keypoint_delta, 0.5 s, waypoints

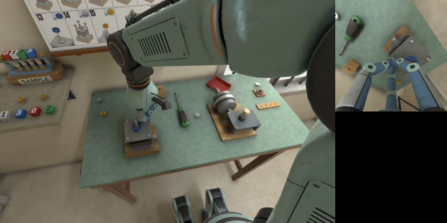R -75 433 300, 0 100 0, -91 1 -41, 0, tips 0 -5 147, 7 4 146, -5 5 146. Base. Camera 571, 0 81 59, 100 0 0

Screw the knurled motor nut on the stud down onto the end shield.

R501507501499500473500500523t500509495i488492493m512491493
